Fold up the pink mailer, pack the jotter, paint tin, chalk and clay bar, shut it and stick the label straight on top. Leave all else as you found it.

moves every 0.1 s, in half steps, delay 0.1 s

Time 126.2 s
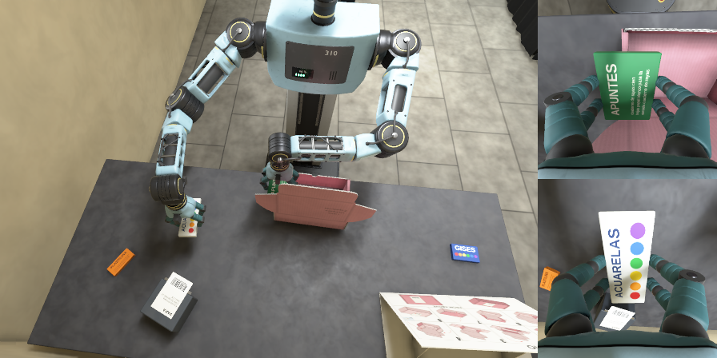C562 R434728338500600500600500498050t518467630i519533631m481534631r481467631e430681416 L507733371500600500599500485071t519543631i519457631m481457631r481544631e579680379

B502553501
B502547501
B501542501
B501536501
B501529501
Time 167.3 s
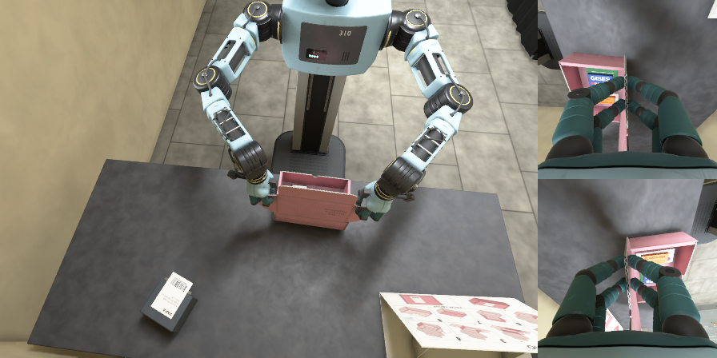C562 R492713350513599496534500594000t518493630i519506630m481510630r481496631e454668422 L565713338486599500498500400000t519505629i519491628m481492630r481506628e621666398

R508498518500548500500 L498496519500450500500
R508498516500548500500 L498496519500450500500
R509498515500548500500 L497496517500450500500
R511498515500548500500 L495498518500450500500
R513498514500550500500 L492498517500450500500e508498503
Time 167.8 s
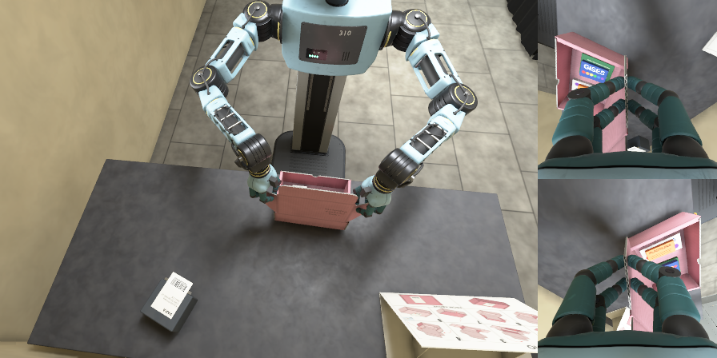C562 R493713353511599492561500579000t518493630i519506630m481510630r481497631e451669424 L565712341487599495530500405000t519505629i519491628m481492630r481506628e625667399

R513498514499550498500 L491498518500450500500
R514498511499550498500 L490498516500450500500
R514498511499548498500e500498500 L488498517501450502500t500490495r500483490
R515500508500548500500 L487498515501450502500
R517500508500548500500i500480489 L486498513501450502500
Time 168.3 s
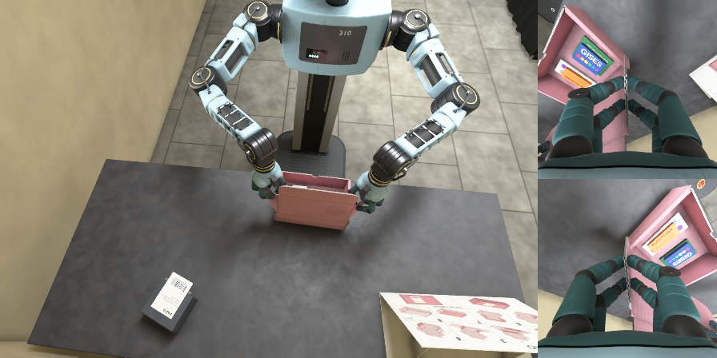C562 R495713355507599488585500553000t518493630i519506630m481510630r481497631e450670425 L564712344489599491563500422000t519505629i519491628m481493630r481506629e627667400

R519500507500550500500 L486498513500450500500
R519500507499550498500 L484498512500452500500
R518500505499550498500 L484498512500452500500
R518500505496548497500 L482498513498452501500
R519500507495548498500 L482498513496452502500
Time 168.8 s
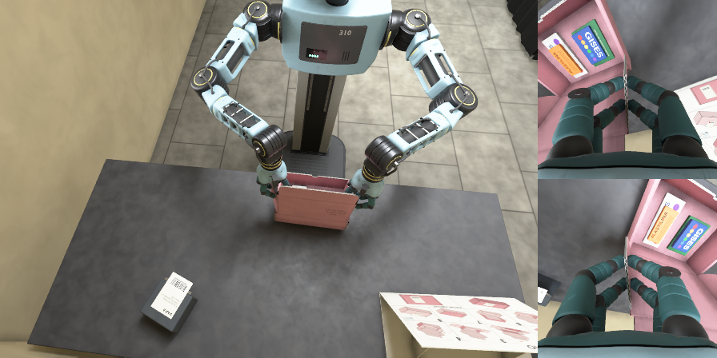C562 R498713356502599487599500516000t518493630i519506630m481510630r481496631e452670424 L561712346494599487588499453000t519505629i519491628m481493630r481507629e625668399

R521502508493548499500 L482500513495452503500
R522502510490548498500 L483500515493452503500
R520502510490546498500 L483500517491452504500
R518504514487544500500 L483502519489452505500
R518510525478538499500 L487506528481460507500
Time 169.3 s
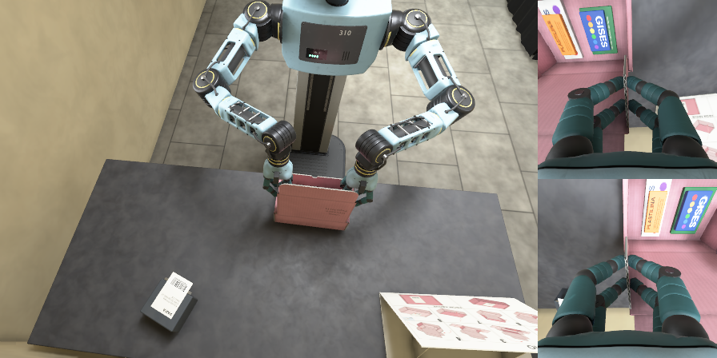C562 R502713357497598482599500484000t518493630i519506630m481509630r481496631e453672424 L559713348497598481599500483000t519505629i519491628m481493630r481507629e624669399

R516516534467530500500 L491512537471470509500t500491496m500518489r500481489
R514522544459518502500 L495518546462480509500e545518521
R512528550455510503500e458520537 L498524552456488510500
R509534549453502504500e460524541 L500530551452496507500
R507538548452498505500e464524541 L503534549452500507500
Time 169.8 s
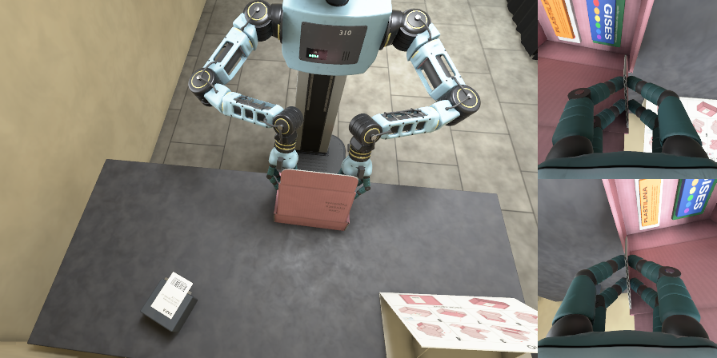C562 R504717365490589455594495468000t518493630i519506630m481509630r481496631e446677431 L559717356496589455600505502000t519505629i519491628m481493630r481507629e633674404

R506542546452496507500e470530540 L504540547452504505500
R507544543451494508500 L503542545452506505500
R505546540451494509500 L504546542451506503500
R506548537451494509500r500524484 L503548540451506503500
R505550533451494509500 L504550536451506503500
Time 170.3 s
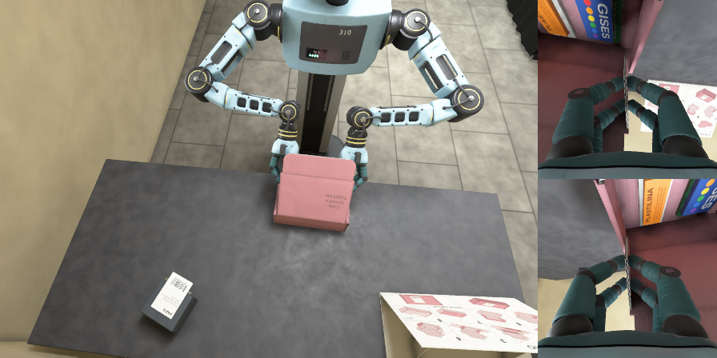C562 R505725373486570430596491472000t518493630i519506630m481509630r481496631e441682437 L560724364492570429600509498000t519505629i519491628m481493630r481506628e640679409

R505552529451496509500 L502552532451506503500
R506554526451496509500 L502554528451504503500
R505554524453496509500 L500554524453504502500
R506538517468496506500 L500540518465502501500
hold
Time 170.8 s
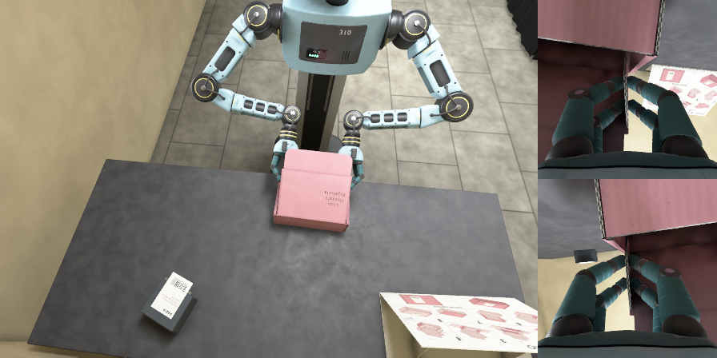C562 R506735377484541410597489478000t518493630i519507630m481509630r481496631e442691443 L561734369489541410599511492000t519505629i519491628m481493629r481507628e641689415

hold
L498502505
R504500503 L498500505500502500500
hold
hold
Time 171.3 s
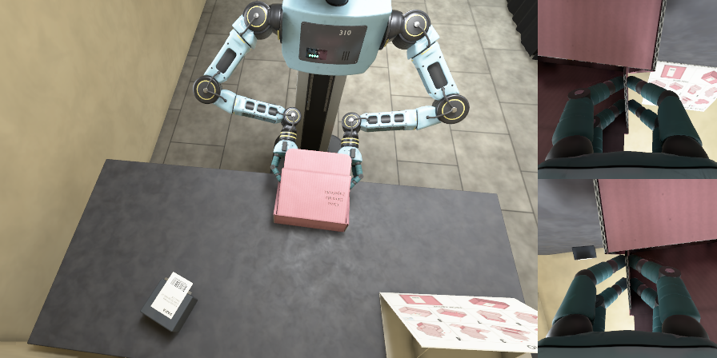C562 R506736378484537409597489479000t518493630i519507631m481509630r481496631e443694445 L561735370488536408599511491000t519505629i519491628m481493629r481507628e640692417

hold
Rt500507497i500489495m500489495r500513493 Lt500495498i500507497m500510495r500490495
Rt500499500i500499500m500500501r500499500 Lt501500500i500501500m500499500r500499500
Rt500498500i500502500m500502500r500498500 Lt500502500i500498500m500498500r500502500
Rt500496500i500504500m500504500r500497500 Lt500504500i500496500m500496500r500504500
Rt500490500i500512500m500511500r500487499 L498502501t500513500i500488501m500489500r500511500
Rt500478500i500520500m500519500r500475498 Lt500517500i500487502m500487501r500516501
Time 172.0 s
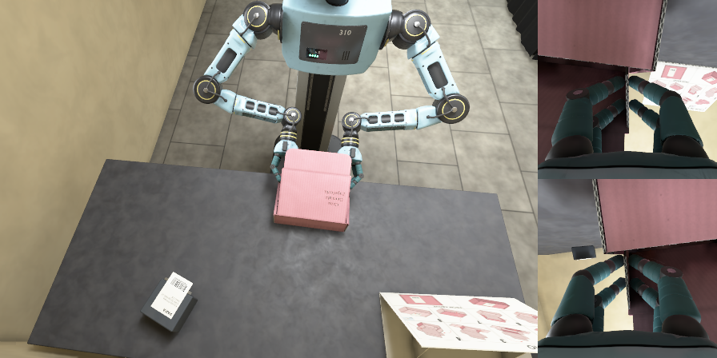C562 R506736378484537409597489479009t518487630i519512631m481514631r481490631e443694444 L561735370487537408599511491010t519512630i519486629m481488630r481512629e640692417

Rt500477499m500515500r500478499 Lt500516500i500492502r500511502
Rt500487500r500488500 Lt500506501m500494501
Rt500499500i500505500r500497500 Lt500500501i500499501
Rt500504501
Lm500499500
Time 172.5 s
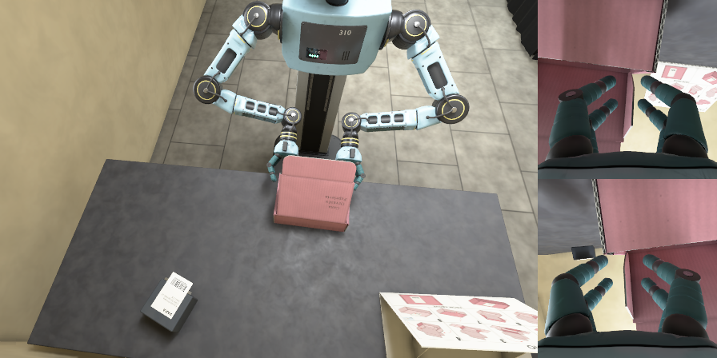C562 R506736378484537409597489479044t518469631i519528631m481528631r481470631e443694444 L560736370487537408599511491031t519524631i519478631m481478631r481523631e640692417

hold
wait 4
R501496513 L502496510
R503492530 L503492525
R504488542 L504490538e505498502
R504486542 L506488541
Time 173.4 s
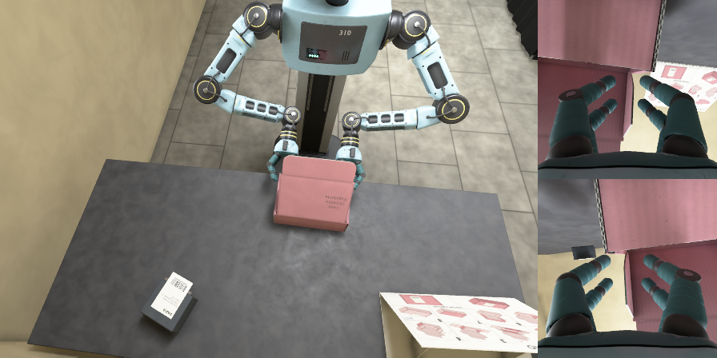C562 R506736380484537409597489479042t518471631i519529631m481529631r481470631e443694445 L561735371487537408599511491030t519524631i519477631m481477631r481523631e640692417

R492488535 L508488532
R469492523 L512490521
R440494517e452464534 L531492510
R410494516e433446551 L562492500
R406490511502508495500e436444552 L583494494
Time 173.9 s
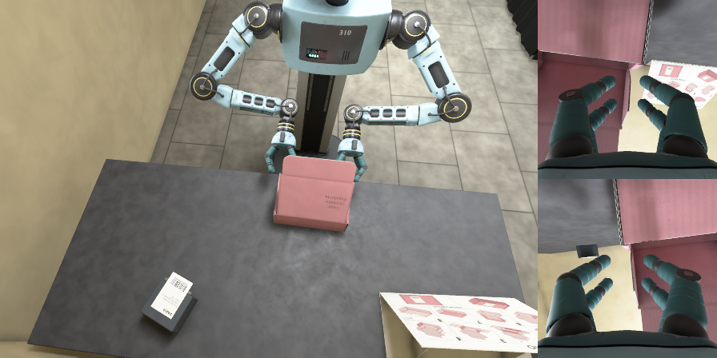C562 R501734387485537409597489479042t518471631i519529631m481529631r481470631e436689451 L565733377487537408599511491030t519524631i519477631m481477631r481523631e645690419

R424484503509518482500 L589494492
R449472484517532470500 L574498488510500502500
R462458462523542460500 L552500480529504504500
R471444447527548454500 L530504466545506507500
R476430439528550452500 L516508450554508512500
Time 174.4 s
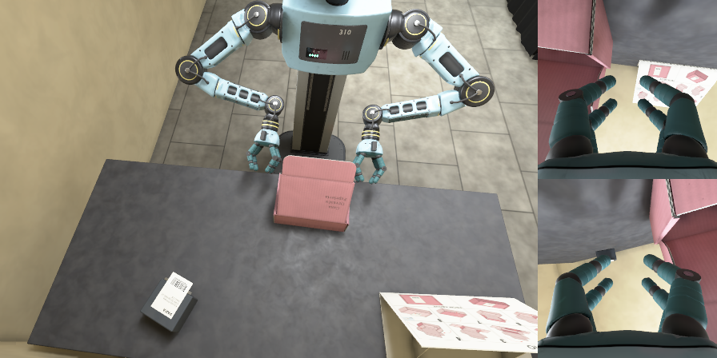C562 R487730385478547415591478464042t518471631i519529631m481529631r481470631e430683456 L579733374487542410599512491030t519524631i519477631m481477631r481523631e657681426

R484422443528550452500 L507510435557508513500
R490420456528550452500 L503514421560508514500
R500416467528550452500e520472449 L499516412560508514500
R509412476530550451500 L494518408560506514500
R520406482530550451500 L490520399560506514500e447472430
